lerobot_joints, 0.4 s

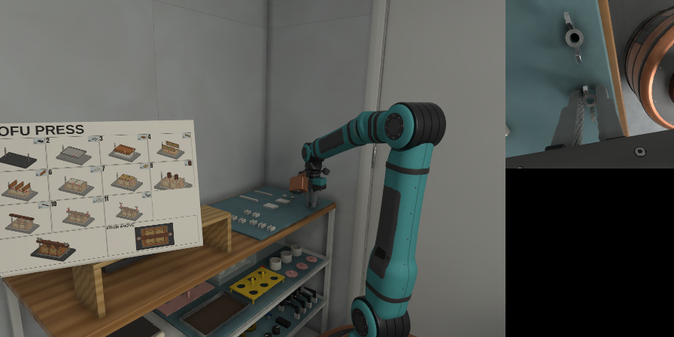R joints 25 -9 120 0 68 -123, 499 -200 30, 0 0 -100, -99 -14 0, 15. Base. Camera -340 890 489, 73 -65 -22, -66 -75 1
{"j1.pos": 24.6, "j2.pos": -8.9, "j3.pos": 120.4, "j4.pos": 0.1, "j5.pos": 68.5, "j6.pos": -122.9, "grip.pos": 13, "forward.pos": 0.0, "left.pos": 0.0, "turn_left.pos": 0.0}

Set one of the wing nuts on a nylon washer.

{"j1.pos": 13.8, "j2.pos": -11.6, "j3.pos": 119.2, "j4.pos": 0.1, "j5.pos": 72.0, "j6.pos": -114.1, "grip.pos": 0, "forward.pos": 0.0, "left.pos": 0.0, "turn_left.pos": 0.0}
